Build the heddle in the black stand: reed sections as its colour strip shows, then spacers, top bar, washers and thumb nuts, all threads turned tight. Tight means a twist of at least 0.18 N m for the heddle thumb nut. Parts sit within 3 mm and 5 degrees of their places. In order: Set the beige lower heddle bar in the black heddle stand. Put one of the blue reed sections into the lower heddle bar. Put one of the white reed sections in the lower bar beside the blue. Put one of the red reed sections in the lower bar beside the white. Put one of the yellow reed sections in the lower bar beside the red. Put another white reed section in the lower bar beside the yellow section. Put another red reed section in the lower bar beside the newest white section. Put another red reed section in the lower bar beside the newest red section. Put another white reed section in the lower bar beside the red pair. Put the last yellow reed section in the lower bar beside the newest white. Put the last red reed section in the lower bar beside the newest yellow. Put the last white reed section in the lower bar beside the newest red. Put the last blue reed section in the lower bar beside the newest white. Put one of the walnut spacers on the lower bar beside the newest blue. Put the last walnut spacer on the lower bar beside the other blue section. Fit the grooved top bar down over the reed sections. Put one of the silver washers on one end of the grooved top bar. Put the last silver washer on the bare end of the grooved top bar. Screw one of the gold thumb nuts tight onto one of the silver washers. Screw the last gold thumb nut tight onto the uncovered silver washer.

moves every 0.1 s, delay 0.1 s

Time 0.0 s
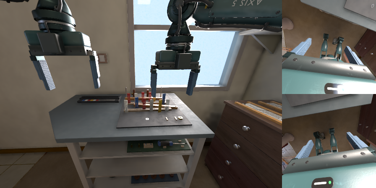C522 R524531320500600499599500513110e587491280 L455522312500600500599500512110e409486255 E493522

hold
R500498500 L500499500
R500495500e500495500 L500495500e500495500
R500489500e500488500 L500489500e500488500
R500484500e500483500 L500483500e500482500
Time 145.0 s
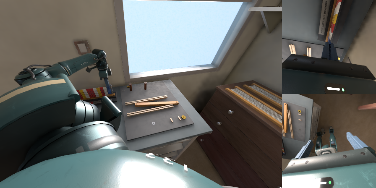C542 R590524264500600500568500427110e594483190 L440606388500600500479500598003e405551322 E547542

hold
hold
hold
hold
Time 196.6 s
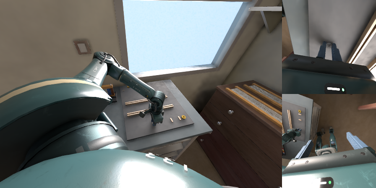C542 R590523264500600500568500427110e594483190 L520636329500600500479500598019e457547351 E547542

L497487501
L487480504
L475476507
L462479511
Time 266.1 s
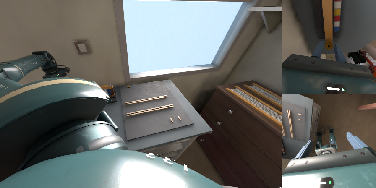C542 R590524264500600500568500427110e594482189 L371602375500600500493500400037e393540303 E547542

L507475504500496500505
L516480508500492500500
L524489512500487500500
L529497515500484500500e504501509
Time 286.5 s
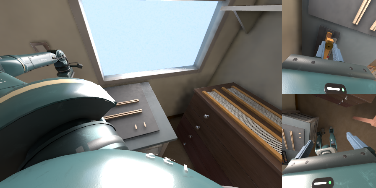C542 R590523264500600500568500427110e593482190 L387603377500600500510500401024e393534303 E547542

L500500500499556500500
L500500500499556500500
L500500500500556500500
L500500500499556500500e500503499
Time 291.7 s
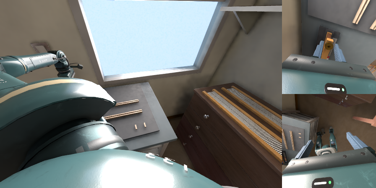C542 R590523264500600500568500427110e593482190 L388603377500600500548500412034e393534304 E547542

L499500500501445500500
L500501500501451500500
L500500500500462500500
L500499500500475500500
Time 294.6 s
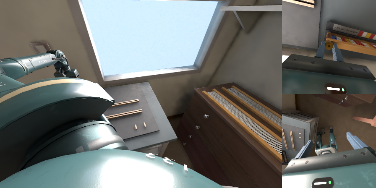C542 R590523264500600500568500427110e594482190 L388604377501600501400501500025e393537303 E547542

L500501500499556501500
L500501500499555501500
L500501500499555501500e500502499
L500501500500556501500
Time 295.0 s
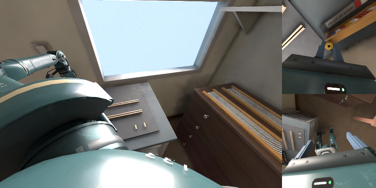C542 R590524264500600500568500427110e594483189 L387604377501600500431500573025e393539303 E547542

L500501500500555500500
L500501500500555500500e500501500
L500501500499555500500
L500501500499556500500e500504500
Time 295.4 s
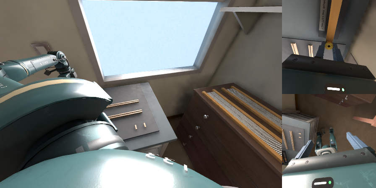C542 R590524264499600500568500427110e594483190 L387604377500600500505500600025e393538303 E547542

L500501500500556500500
L500501500500556500500
L500501500499555500500e500503501
L500501500499549500500
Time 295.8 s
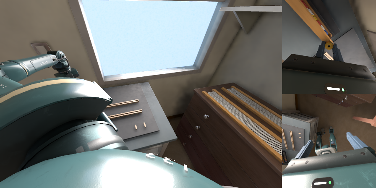C542 R590524264500600500568500427110e594482190 L387604377500600501577500564025e393540302 E547542

L500501500499538500500
L500501500499525500510
L500501500499511500509
hold
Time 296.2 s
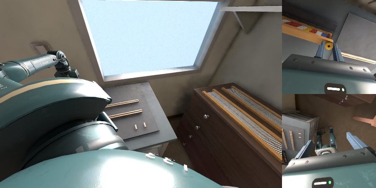C542 R590524264500600500568500427110e594482189 L387604377500600500595500530034e393540303 E547542

L500500500500500500500
L500500500500494500500
L500500500500483500500
L500500500500468500500e500500500
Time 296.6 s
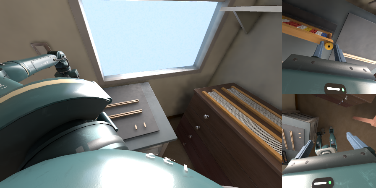C542 R590524264500600500568500427110e594482189 L387604377500600500592500540034e393539303 E547542

L500499500500455500500
L500500500500448500500e500500499
L500500500501444501500
L500500500501444501500e499501499
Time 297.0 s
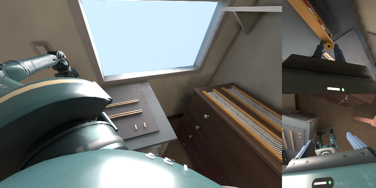C542 R590524264500600500568500427110e594482189 L387604377500600500542500591034e393539303 E547542

L500500500500444500500
L500500500500444500500
L500500500500444500500e500499499
L500500500501445500500
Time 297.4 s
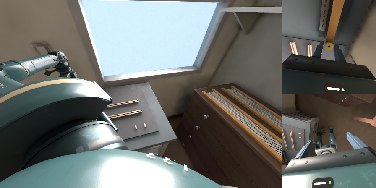C542 R590524264500600500568500427110e594483189 L387605377500600500462500593034e393539303 E547542

L500500500501444500500
L500500500500444501500e501497500
Re499503500 L500500500500444501500
L500500500500444500500e500500500
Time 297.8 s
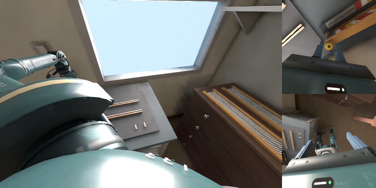C542 R590523264499600500568500427110e593482190 L387603377500600500407500536034e393536303 E547542

L500499500501444500500
L500501500501445500500
L500500500500444500500e500500499
L500500500500443500500
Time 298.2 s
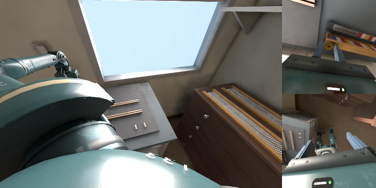C542 R590524264500600500568500427110e594483189 L387604377500600500410500455034e393537303 E547542

L500500500500444500500
L500500500500445501500e501496502
L500500501500444501500
L500500501501444500500e500499500
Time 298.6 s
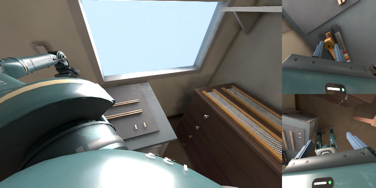C542 R590524264500600500568500427110e594483189 L387604377500600500473500404034e393535304 E547542

L500500500501445500500
L500500499500444500500e500499500
L500500500500444500500
L500500500500444500500
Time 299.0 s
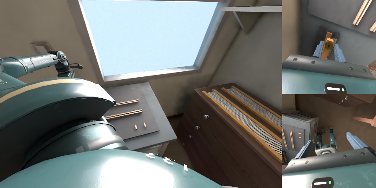C542 R590524264500600500568500427110e594483189 L387604377500600500552500414034e393535304 E547542

L500500500500445500500e501496501
L500499500500451500500
L500500500500461501500
L500500500500475501500e500500499
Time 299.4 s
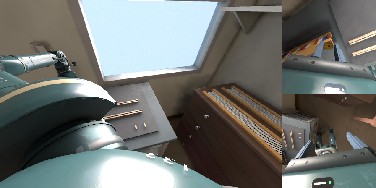C542 R590524264500600500568500427110e594482189 L387604377500600500595500469034e394533304 E547542

L500500500500489500500
hold
hold
hold
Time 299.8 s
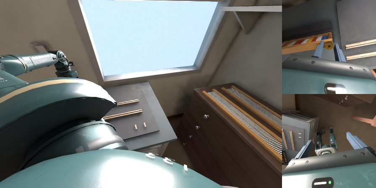C542 R590524264500600500568500427110e594482189 L387604377500600500598500478034e394533304 E547542

L500500500500500500485
hold
hold
L500500500
L500500500500507500500
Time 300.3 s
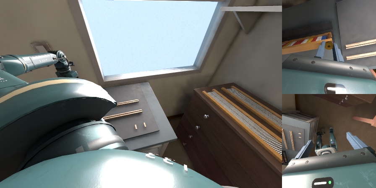C542 R590524264500600500568500427110e594482189 L387604377500600500598500478025e394533304 E547542

L500500500500518500492
L500500500500531500500
L500500500500544500500e499503498
L500500500500552500500
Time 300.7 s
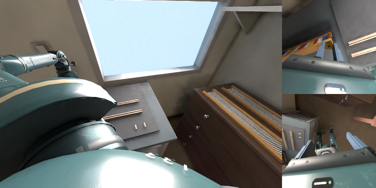C542 R590524264500600500568500427110e594482189 L387604377500600500585500447025e394534304 E547542

L500500500500555499500e499504498
L500500500499556499500
L500500500499555500500e500504500
L501500500500556500500
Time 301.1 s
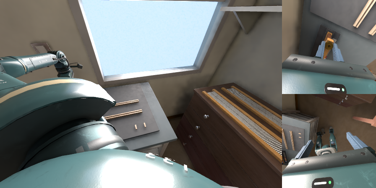C542 R590524264500600500568500427110e594483189 L387604377500600500520500402025e393535303 E547542

L501500500500556500500
L500500500499556500500e500503500
L500500500499556500500
L500500500499556500500
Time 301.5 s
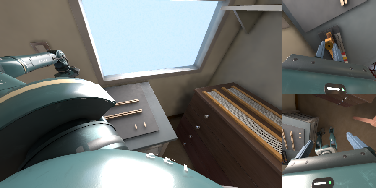C542 R590523264500600500568500427110e593482190 L387603377501600501442501418025e393535303 E547542

L500500499499556500500e499505499
L500501499499557501500
L500501499499557501500
L500501500499557501500e501501501
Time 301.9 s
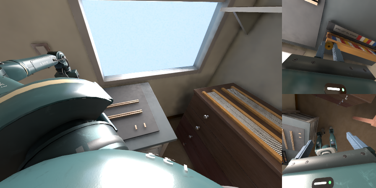C542 R590525264500600500568500427110e594483189 L388605377501600501401501487025e393538303 E547542

L500500500499555501500
L500501500500556501500e499504500
L500501500500556500500
L500501500500556500500
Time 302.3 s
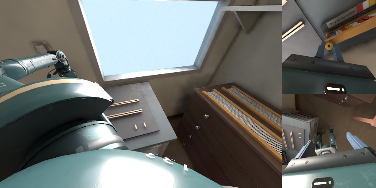C542 R590524264500600500568500427110e594482189 L387605377500600500423500564025e393539303 E547542

L500501500500556500500e500502501
L500501501499555500500
L500501500499556500500e500503500
L500501500500556500500
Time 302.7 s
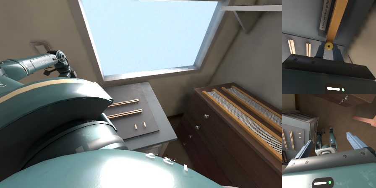C542 R590523264499600500568500427110e593482190 L387603377500600500494500600025e393538303 E547542

L500501500500556500500e499503500
L500501500499555500500
L500501500499555500500
L500501500499550500500e500503500
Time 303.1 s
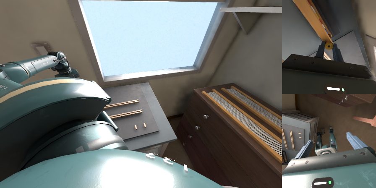C542 R590525264500600500568500427110e594483189 L387605377500600501570499572025e393540302 E547542

L500501500499538500500
L500501500499525500510
L500501500499511500508
hold
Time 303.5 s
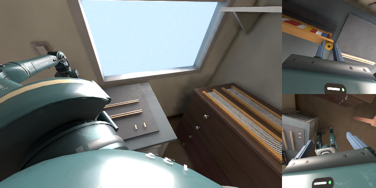C542 R590524264500600500568500427110e594483189 L387605377500600500595499530034e393541303 E547542

hold
L500499500500494500500
L500499500500483500500
L500500500500469501500
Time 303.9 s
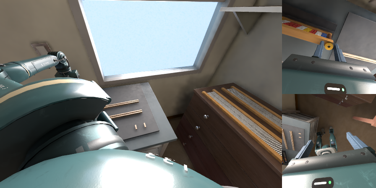C542 R590524264500600500568500427110e594483189 L387605377500600500593500536033e393540303 E547542

L500500500501456501500e499501499
L500500500501448500500
L500500500500446500500
L500500500500445500500e500500500
